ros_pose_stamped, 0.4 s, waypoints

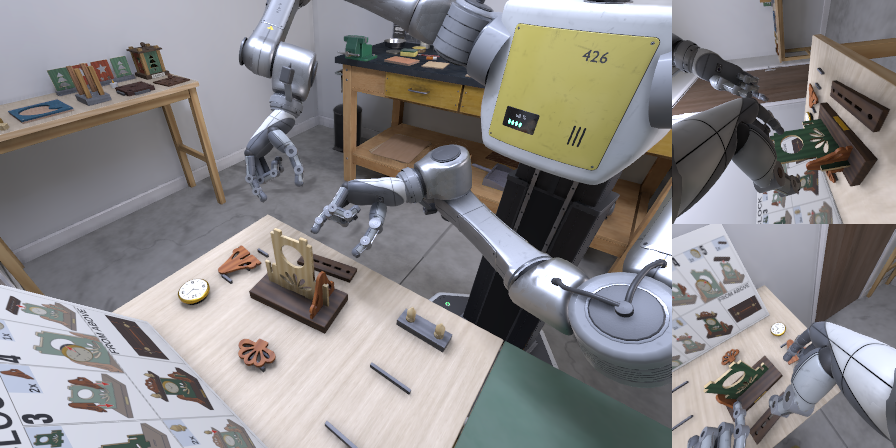R 560 -272 189, 9 66 -75, 77 -53 -37, 39, tips 13 13 133, 16 90 135, 7 47 80, -11 43 71. L 532 -127 138, 85 18 -49, -29 95 -15, 50, tips 11 -6 134, 17 -97 136, 7 -47 80, -11 -44 71. Base. Camera 817 249 539, -47 -63 -61, -79 62 -2
right_pose: {position: {x: 0.5596, y: -0.2715, z: 0.1887}, orientation: {x: -0.853, y: -0.382, z: -0.189, w: 0.300}}
right_gripper: {position: 0.0394}
right_thumb: {thumb_x: 0.0125, thumb_y: 0.0129, thumb_z: 0.1327}
right_index: {index_x: 0.0164, index_y: 0.0903, index_z: 0.1350}
right_middle: {middle_x: 0.0071, middle_y: 0.0467, middle_z: 0.0796}
right_ring: {ring_x: -0.0105, ring_y: 0.0434, ring_z: 0.0711}
left_pose: {position: {x: 0.5317, y: -0.1268, z: 0.1377}, orientation: {x: -0.163, y: 0.847, z: 0.009, w: 0.505}}
left_gripper: {position: 0.0501}
left_thumb: {thumb_x: 0.0113, thumb_y: -0.0060, thumb_z: 0.1336}
left_index: {index_x: 0.0167, index_y: -0.0973, index_z: 0.1355}
left_middle: {middle_x: 0.0067, middle_y: -0.0472, middle_z: 0.0801}
left_ring: {ring_x: -0.0108, ring_y: -0.0437, ring_z: 0.0713}
base: {forward: 0.0000, left: 0.0000, turn_left: 0.000}

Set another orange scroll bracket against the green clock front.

right_pose: {position: {x: 0.5839, y: -0.2877, z: 0.1528}, orientation: {x: -0.922, y: -0.282, z: -0.155, w: 0.217}}
right_gripper: {position: 0.0440}
right_thumb: {thumb_x: 0.0124, thumb_y: 0.0091, thumb_z: 0.1322}
right_index: {index_x: 0.0163, index_y: 0.0924, index_z: 0.1335}
right_middle: {middle_x: 0.0071, middle_y: 0.0465, middle_z: 0.0799}
right_ring: {ring_x: -0.0105, ring_y: 0.0435, ring_z: 0.0719}
left_pose: {position: {x: 0.5085, y: -0.1383, z: 0.1377}, orientation: {x: -0.128, y: 0.863, z: -0.027, w: 0.488}}
left_gripper: {position: 0.0267}
left_thumb: {thumb_x: 0.0149, thumb_y: -0.0229, thumb_z: 0.1220}
left_index: {index_x: 0.0160, index_y: -0.0804, index_z: 0.1235}
left_middle: {middle_x: 0.0066, middle_y: -0.0472, middle_z: 0.0800}
left_ring: {ring_x: -0.0102, ring_y: -0.0432, ring_z: 0.0715}
base: {forward: 0.0001, left: 0.0001, turn_left: 0.000}
